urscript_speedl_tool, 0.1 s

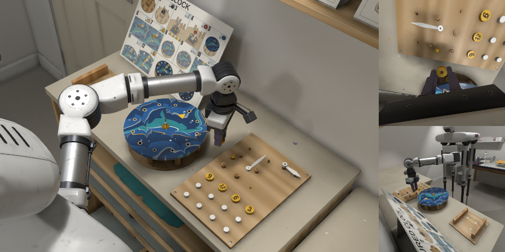R 103 945 877, 1 100 1, -39 1 -92, 25. Base. Camera 1020, 1 72 70, 100 -2 0

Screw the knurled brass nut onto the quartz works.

speedl(in_tool([-0.269, -0.023, -0.068, 0.01, 0.03, -0.76]), a=5)
rq_move(224)
set_base([0.000, 0.000, 0.00])
